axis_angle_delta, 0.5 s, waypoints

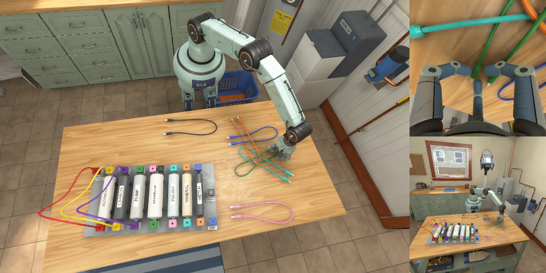R 597 305 14, -3 9 -100, -98 -19 1, 26, tips 0 -21 133, 18 11 132, -18 11 133. Base. Camera 883 -187 937, -42 12 -90, 18 98 4

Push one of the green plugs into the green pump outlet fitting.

position: -0.1 0.0 -1.1; rotation: 0.08 -0.04 -1.00 0.6; thumb: 0.0 0.0 0.0; index: 0.0 0.0 0.0; middle: 0.0 0.0 0.0
base: 0.0 0.0 0.0
